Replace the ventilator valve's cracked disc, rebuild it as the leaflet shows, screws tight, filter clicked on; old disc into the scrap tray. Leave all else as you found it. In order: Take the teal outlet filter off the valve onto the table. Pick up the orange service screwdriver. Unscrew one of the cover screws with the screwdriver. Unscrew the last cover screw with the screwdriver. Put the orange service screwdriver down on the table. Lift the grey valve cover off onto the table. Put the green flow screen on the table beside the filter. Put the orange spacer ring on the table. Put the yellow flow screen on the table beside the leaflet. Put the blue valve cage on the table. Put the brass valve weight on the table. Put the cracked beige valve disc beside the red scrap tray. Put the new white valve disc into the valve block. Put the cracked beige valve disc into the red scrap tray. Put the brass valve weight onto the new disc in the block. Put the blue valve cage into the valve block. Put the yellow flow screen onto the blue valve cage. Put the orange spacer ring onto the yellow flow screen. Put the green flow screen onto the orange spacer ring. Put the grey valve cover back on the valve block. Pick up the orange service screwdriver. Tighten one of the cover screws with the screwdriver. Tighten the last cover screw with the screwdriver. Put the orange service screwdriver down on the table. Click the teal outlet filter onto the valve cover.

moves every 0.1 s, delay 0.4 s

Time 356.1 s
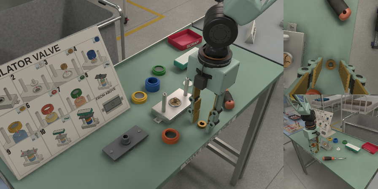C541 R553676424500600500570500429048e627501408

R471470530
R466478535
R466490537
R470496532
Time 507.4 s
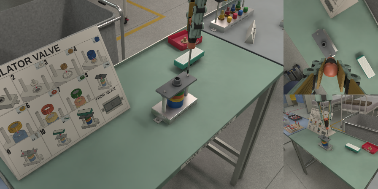C541 R542609455500600500476500597031e647484418

R500499500500457500500
R500500500500457500500
R500500500500457500500
R500500500500457500500
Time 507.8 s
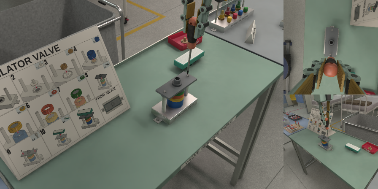C541 R542609455500600500423500564031e647484418

R501499500500457500500
R501500500500457500500
R500500500500458500500
R500503500500471500500
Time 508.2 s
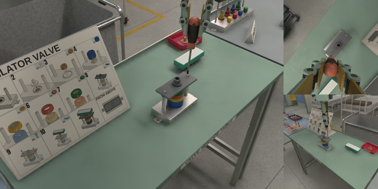C541 R542609455500600500400500508031e647484418

R500507500
R500507500500511500500
R500504500500531500500
R500503500500541500500
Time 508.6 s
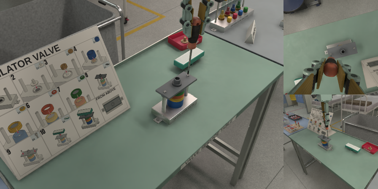C541 R543610455500600500411500455031e647484418

R500503500500544500500
R500503500500544500500
R500503500500544500500
R500503500500544500500
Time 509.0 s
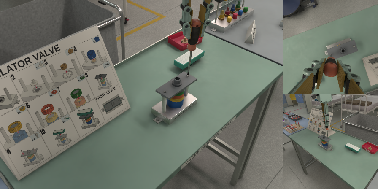C541 R543611455500600500401500486031e647484418

R500503500500545500500
R500503500500544500500
R500503500500544500500
R500503500500544500500
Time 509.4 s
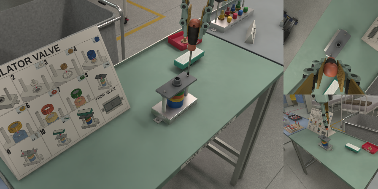C541 R543611455500600500411500546031e647484418

R499503500500544500500
R499503500500544499500
R499503500500544499500
R500503500501544500500
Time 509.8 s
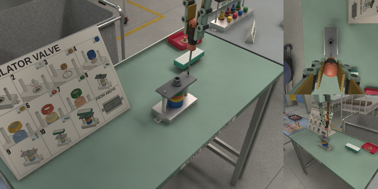C541 R543611455499600500455500589031e647484418

R500503500501544500500
R500503500500544500500
R499503500500544499500
R500503500500544500500
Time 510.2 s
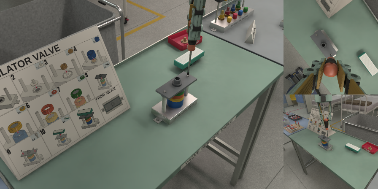C541 R543611455500600500515500599031e647484418

R499503500500544499500
R500503501500544500500
R500503500500544500500
R500503500500544500500
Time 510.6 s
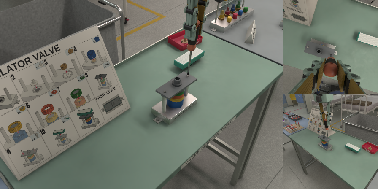C541 R543611455500600500570500571031e647484418

R499503501500544499500
R499503501500544499500
R500503500500544500500
R500503500500544500500
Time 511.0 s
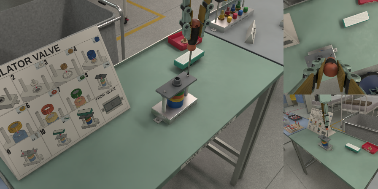C541 R542611455499600500598501518031e647484418

R500503501500544500500
R500503501500544500500
R500503501500544500500
R500503500500544500500
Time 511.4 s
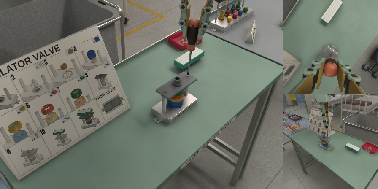C541 R542611455500600500590500457031e646484418

R500503500500534500500
R500503500500517500500
hold
hold
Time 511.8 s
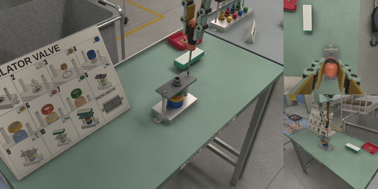C541 R542611455500600500548500412031e646484418

R500502500
R500499500
R500495500500498500500
R500494500500483500500
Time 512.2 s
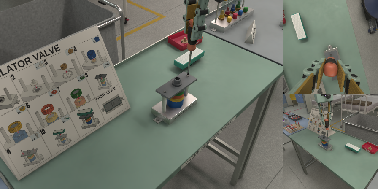C541 R542611455500600500535500406031e646484418

R500496500500467500500
R500500500500458500500
R500501500500457500500
R500500500500457500500
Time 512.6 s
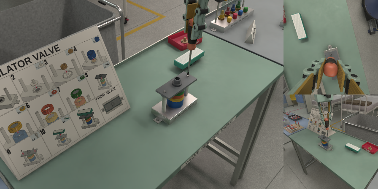C541 R542609455500600500543500410031e647484418

R500499500500458500500
R500499500500458500500
R500500500500457500500
R500500500500457500500
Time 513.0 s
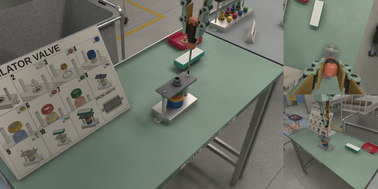C541 R542610455500600500587500451031e647484418

R500500500500457500500
R501499500500457500500
R501499500500457500500
R500500500500457500500
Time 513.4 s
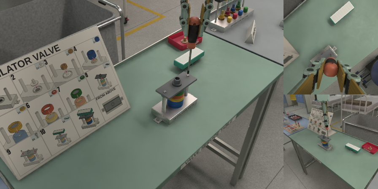C541 R542610455500600500599500511031e647484418

R500500500500457500500
R500500500501457500500
R500500500501457500500
R500500500500457500500
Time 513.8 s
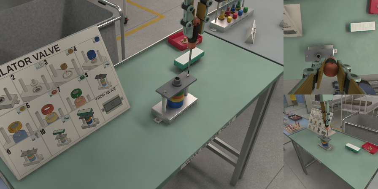C541 R542609455500600500575501567031e647484418

R500500500500457499500
R500499500500457500500
R500499500500457500500
R501500501500457500500
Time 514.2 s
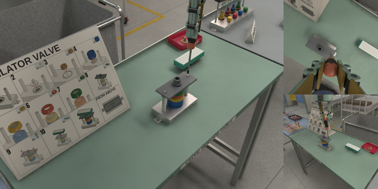C541 R542610455500600500522500598031e647484418

R500500500500457500500
R500500500500457500500
R500499500500456500500
R500500500500457500500
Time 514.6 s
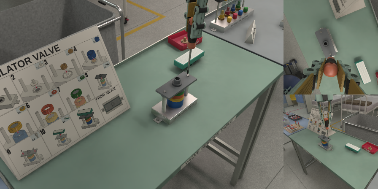C541 R542609456500600500461500592031e647484418

R500500500500457500500
R501500500500457500500
R501500500500457500500
R500500500500457500500
